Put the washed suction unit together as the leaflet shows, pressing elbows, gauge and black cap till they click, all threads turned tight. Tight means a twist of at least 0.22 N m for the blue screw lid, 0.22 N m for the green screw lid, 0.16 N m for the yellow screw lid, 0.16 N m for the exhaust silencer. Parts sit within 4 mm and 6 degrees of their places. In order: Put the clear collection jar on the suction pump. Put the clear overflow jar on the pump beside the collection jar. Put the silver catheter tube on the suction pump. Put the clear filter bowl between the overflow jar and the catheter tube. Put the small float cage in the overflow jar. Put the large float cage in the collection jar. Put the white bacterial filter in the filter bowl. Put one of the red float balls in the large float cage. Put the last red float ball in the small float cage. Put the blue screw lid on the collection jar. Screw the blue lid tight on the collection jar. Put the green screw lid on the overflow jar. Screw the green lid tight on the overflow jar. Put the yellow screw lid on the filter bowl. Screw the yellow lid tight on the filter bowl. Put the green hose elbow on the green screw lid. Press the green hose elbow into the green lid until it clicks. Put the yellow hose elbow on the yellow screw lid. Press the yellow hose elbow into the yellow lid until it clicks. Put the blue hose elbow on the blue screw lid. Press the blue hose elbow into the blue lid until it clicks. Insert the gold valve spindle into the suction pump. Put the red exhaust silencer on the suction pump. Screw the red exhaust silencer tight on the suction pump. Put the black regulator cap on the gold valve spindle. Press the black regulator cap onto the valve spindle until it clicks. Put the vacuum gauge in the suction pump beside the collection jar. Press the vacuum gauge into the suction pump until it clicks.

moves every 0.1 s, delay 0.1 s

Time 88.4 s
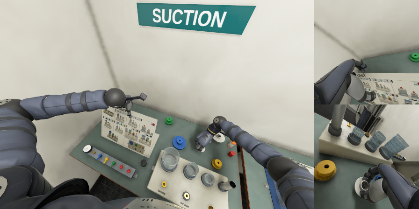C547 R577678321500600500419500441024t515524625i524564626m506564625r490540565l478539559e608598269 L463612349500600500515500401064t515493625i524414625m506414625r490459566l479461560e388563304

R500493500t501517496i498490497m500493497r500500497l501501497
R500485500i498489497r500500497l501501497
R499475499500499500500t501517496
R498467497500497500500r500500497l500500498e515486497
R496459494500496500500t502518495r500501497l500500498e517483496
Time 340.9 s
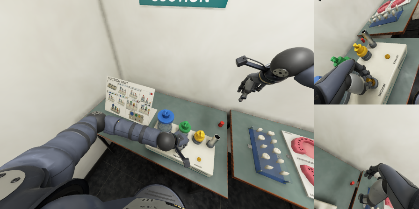C547 R599577342500600500552500585052t515513624i524580626m507580625r490540566l479539560e633534254 L533646308500600500419500442005t516466625i524445625m507445626r490457556l478459551e435594317

L501505500
L501505500
L500505499
L500505499t500490497i499503499m499504498
hold
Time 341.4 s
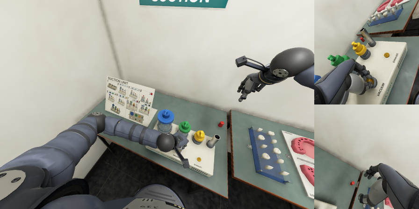C547 R599578342500600500552500585052t515513624i524580626m507580625r490540566l479539560e633534254 L533649308500600500419500442005t516466625i524445625m507445626r490457556l478459551e435595316

hold
R505509503t500504500i500495499m500496500 Lt501492497i499502499m500503498
R510519508t500506500i500497499m500498500 L500500500t500498500i500501500m500501500
R516530512500501500500t501519498i499491499m499492499r500500498l500501498 Lt500501500i500499500m500499500
R520537514500502500500t500504500i500498500m500498500r499500500l501500500 L501499500t500502500i500498500m500498500
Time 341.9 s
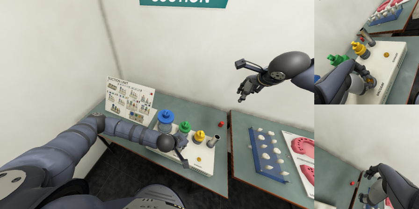C547 R601581344500600500552500585046t515516624i524577625m507578625r490540566l479539560e633535255 L533649308500600500419500442006t515466625i524445625m506445625r490457556l478459551e435595316

R521542515500503500500t501516497i499490499m500490498r500500498l501500499 L500492500t500503500i500497500m500497500
R521543516501503500500t500492501i500503501m500501501r500500501l500500501e498513509 L500484500t500504500i500496500m500496500
R521545515501503500500t500492501e498512508 L497478502t500508500i500490500m500490500r500501502l500501502
R520545514l500500501e497515510 L493475505t500505500r500502506l501502506
R519546514500503500500m500502500e495516513 L483473510500501500500t500502499r500501504
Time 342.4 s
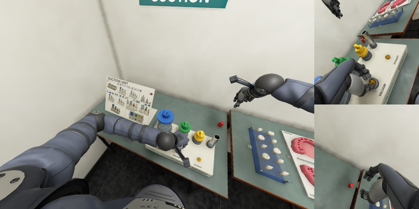C547 R612604352500600499556501583036t515522624i523574626m506573625r490540566l478539559e632543259 L533643308500600500419500442017t515472625i524439625m506439625r490458557l478459552e434593318

R518547513500503499500 L473472515500502500500l500501502
R515548512501503499500 L465471520500502500500i500499500r500500502l500500502
R513548511501503500500 L461472521500502500500e457470498
R512549509501503500500 L460473522500502501500e456468495
R511549507501502500500 L461474523r500500502l500500502e457468491
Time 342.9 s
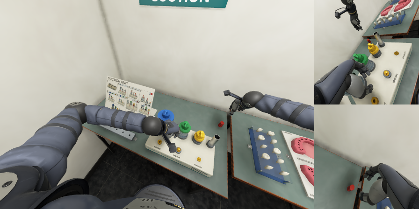C547 R622630359500600499560501580042t515518624i523575626m506575625r490540566l479539560e629553266 L518628317500600500417500444026t515474624i524433625m506433626r490459562l478461558e418580319

R507547505500502500500 L461475523499502500500r500500502
R505542503500502499500 L460476523499502500500r500500502l501500501
R502531502e490515511 L459476523500502500500
R501521501501501500500 L459476522500502500500r500501501
R500510500 L459476523500502500500r500501501
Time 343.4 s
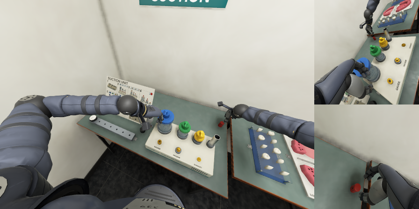C547 R626653361500600499563501578042t515518624i523575626m506575625r490540566l479539560e623564273 L497615329500600500415500447026t515474624i524433625m506433626r490459565l479461560e395565311

L460477523500502500500
L460476523500502500500
L460477523500502501500
L463479521500502501500
L467481518
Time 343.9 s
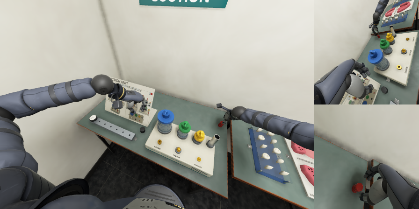C547 R626656361500600500563500577042t515518624i523575626m506575625r490540566l479539560e623566274 L475602342500600500413500450026t515474624i524433625m506433626r490460566l479461560e381556298

L475485514500501500500
L483490510500501500500
L492495505
hold
L500500500
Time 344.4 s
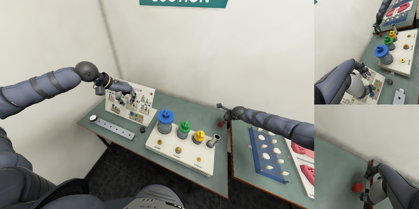C547 R626656361500600500563500577042t515518624i523575626m506575625r490540566l479539560e623566274 L463595349500600500412500452026t515474624i524433625m506433626r490460566l479461560e377554292

hold
R500501500
R498506500
R497512500
R498517500
R500518500
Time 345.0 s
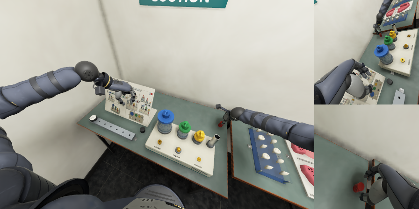C547 R625658361500600500563500577042t515518624i523575626m506575625r490540566l479539560e622567274 L463595349500600500412500452026t515474624i524433625m506433626r490460566l479461560e377554292

R500516500
R500512500
R500506500
hold
hold
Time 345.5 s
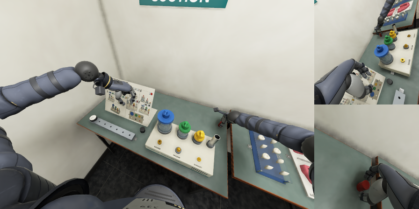C547 R625665361500600500563500577042t515518624i523575626m506575625r490540566l479539560e619572276 L463595349500600500412500452026t515474624i524433625m506433626r490460566l479461560e377554292

Rt500505500i500495500m500496500
Rt500506500i500494500m500495500
Ri500494500m500495500
Rt500504500i500493500m500495500
Rt500504500i500494500m500495500
Rt500504500i500493499m500495500
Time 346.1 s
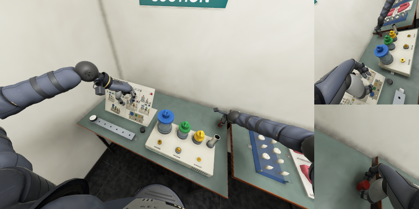C547 R625665361500600500563500577030t515524624i523568626m506569625r490540566l479539560e619572276 L463595349500600500412500452026t515474624i524433625m506433626r490460566l479461560e377554292

Rt500504500i500493499m500495500
Rt499500500i500499500m500495500
Rm500495500
Rt501507498i499497499m500499499
Rt501513497i499494498m500498498r500500497l500500497
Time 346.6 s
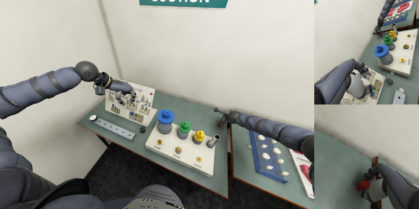C547 R625665361500600500563500577024t515525625i524563626m506563626r490540566l479539560e619572276 L463595349500600500412500452026t515474624i524433625m506433626r490460566l479461560e377554292

Rt501511498i500495499l501500497
R500499500t501511498m500496499r500500497
R500493500i499494498m500495498r500500497l501501498
R500486500500499500500l501500498
R500480499500495500500r500500497l500500498e509485494
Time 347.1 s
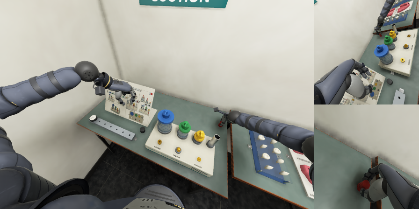C547 R625664361500600500563500577021t515527624i524563626m506564625r490540562l479539556e620571276 L463595349500600500412500452026t515474624i524433625m506433626r490460566l479461560e377554292

R500475499500490500500r500500497l500500498e511481493
R498471498500485500500
R497467497500483500500r500501497l500501498
R497466496500481500500
R496467495500481500500
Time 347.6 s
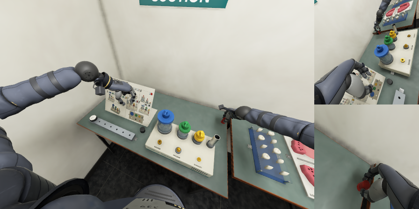C547 R624651360500600500546500589021t515527625i524563625m506564625r490540558l479540553e626562270 L463595349500600500412500452026t515474624i524433625m506433626r490460566l479461560e377554292

R494469493500481500500r500501499l500501499
R493470492500481500500
R492472491500481500500t502512497r499501499l500501499e509483484
R490474489500481501500r499501499e508485486
R488476487499481501500t502513496i499493498
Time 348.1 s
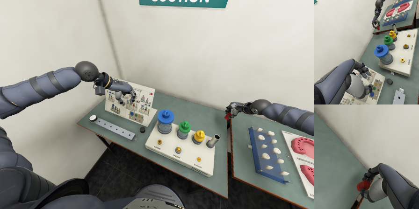C547 R621635357501600500516500599021t515527625i524563625m506564625r490542557l478541552e632552261 L463595349500600500412500452026t515474624i524433625m506433626r490460566l479461560e377554292

R487478486500480500500t502514496m500494498r500501499
R486481485500480500500t502515496i499492498
R485483483499481500500
R484485483500481500500
R483488482500480500500
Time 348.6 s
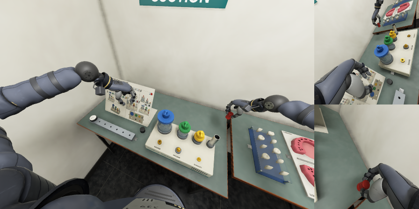C547 R613623349500600500477500597021t516528624i524563626m507564625r490543556l478542551e635549252 L463595349500600500412500452026t515474624i524433625m506433626r490460566l479461560e377554292

R483491481500480500500
R483493481500481500500
R482495481499481500500
R482496480499481500500
R482497481500481500500
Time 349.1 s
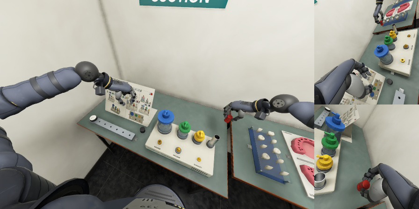C547 R604618339500600500444500583021t516528624i524563626m507564625r490543556l478542551e637550246 L463595349500600500412500452026t515474624i524433625m506433626r490460566l479461560e377554292

R482498480500481500500e501499497 Le500501500
R482498480499481500500
R482498481499481500500
R482499481500481501500
R482498481500481501500
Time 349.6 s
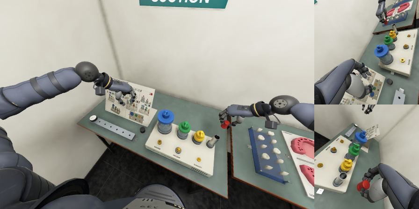C547 R594617329501600500418501558021t516528624i524563626m507564625r490543556l478542551e638550244 L463595349500600500412500452026t515474624i524433625m506433626r490460566l479461560e377554292

R481498480499481500500
R481498481500481500500
R481498480500481500500
R481498480499481500500e499497505 Le500501500
R481498480499481500500 Le499496500
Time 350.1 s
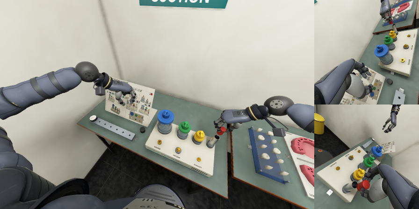C547 R584616318500600501403500525021t516528624i524563626m507564625r490543556l478542551e638551244 L463595349500600500412500452026t515474624i524433625m506433626r490460566l479461560e377554292

R481498481500481500500
R481498481500481500500
R480498480499481500500e498497510
R479498479499481500500e497497511
R479499480500481500500e497499512
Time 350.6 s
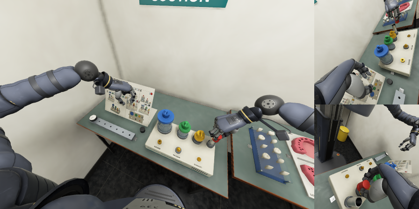C547 R573614308501600500401501489021t516528624i524563626m507564625r490543556l478542551e637550248 L463595349500600500412500452026t515474624i524433625m506433626r490460566l479461560e377552292

R480505481500481501500e495502515
R481512483500481501500
R485520486500481500500
R488526489499481500500
R492531493499481500500
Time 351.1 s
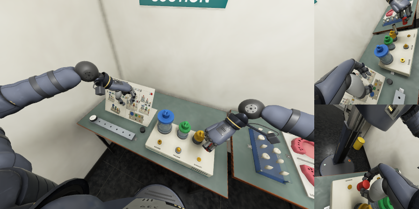C547 R564618299500600500409500458021t516528624i524563626m507564625r490543556l478542551e634552256 L463595349500600500412500452026t515474624i524433625m506433626r490460566l479461560e377552292

R495533496500481500500
R497532497500483500500e488511521
R498530498500485500500
R499523499501488500500
R500516499500491500500
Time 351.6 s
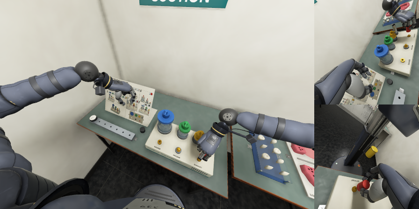C547 R560636296500600499430500428021t516528624i524563626m507564625r490543556l478542551e628559267 L463595349500600500412500452026t515474624i524433625m506433626r490460566l479461560e377552292

R500508500
R500503500500499500500
R500500500
hold
hold
hold
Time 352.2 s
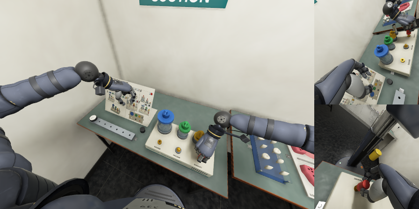C547 R560640296500600500436500423021t516528624i524563626m507564625r490543556l478542551e626561270 L463595349500600500412500452026t515474624i524433625m506433626r490460566l479461560e377552292

R500501500
R500503500
R500505499
R500506499
R500506500
R500505500
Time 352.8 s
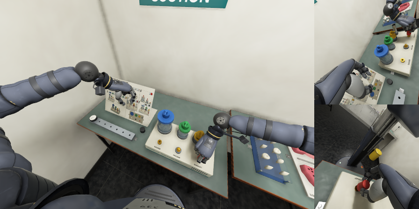C547 R560643295500600500436500423021t516528624i524563626m507564625r490543556l478542551e626562270 L463595349500600500412500452026t515474624i524433625m506433626r490460566l479461560e377552292

R500505500
R500506500
R500506500
R500505500
R500504499
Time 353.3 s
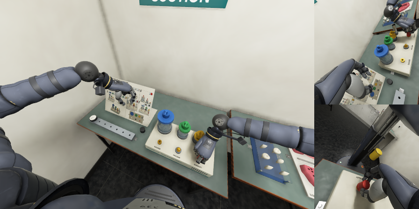C547 R560646296500600500436500423021t516528624i524563626m507564625r490543556l478542551e625564270 L463595349500600500412500452026t515474624i524433625m506433626r490460566l479461560e377552292

R500503499
hold
hold
R500500500
hold
hold
hold
R500500500
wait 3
R500502500500514500500
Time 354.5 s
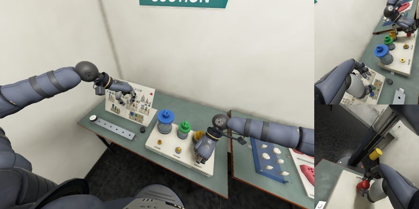C547 R560646296500600500436500423021t516528624i524563626m507564625r490543556l478542551e625564270 L463595349500600500412500452026t515474624i524433625m506433626r490460566l479461560e377552292

R500503499500530500500t503522493i498487496m499490496r500500501
R500503499501542500500t504531488i497483493m499486493
R500503499501549500500t504532488e519495462
R500503500500550500500i497483494m499486494
R501503500500548500500t505533487r500500499
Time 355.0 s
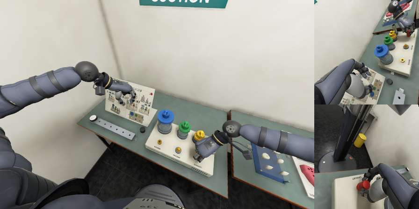C547 R560646296501600500405501469019t515528624i524561625m507563624r490543556l478542551e632563258 L463595349500600500412500452026t515474624i524433625m506433626r490460566l479461560e377552292

R501502500500543500500t505532487
R501502500500536501500t505530489i496484494m499487495
R501503500500531501500t504527490i496486494m500488495
R500502499500530500500t504524492i496487495m500489496
R500502499500530500500t503522493i497488495m500490496
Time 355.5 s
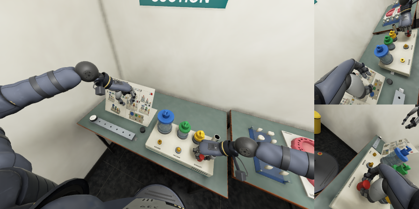C547 R560646296500600500409501541019t516528624i525561625m506563625r490543556l478542551e637561244 L463595349500600500412500452026t515474624i524433625m506433626r490460566l479461560e377552292

R500502499500531500500t503521493i497488496
R500502499500531500500
R501503499500535500500t504523493i497487496
R501503499500540500500t504526491i497485495m500488495
R501502499500545500500
